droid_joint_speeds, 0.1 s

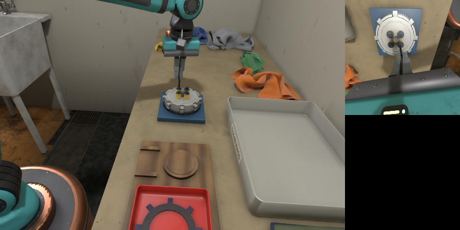R joints -3 5 98 1 78 -76, 697 38 122, -2 1 -100, -98 19 2, 4. Camera 421 -573 460, 31 73 -61, 93 -37 4

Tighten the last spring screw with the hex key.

[0.04, 0.04, -0.05, 0.01, -0.02, 1.90, 1.00]
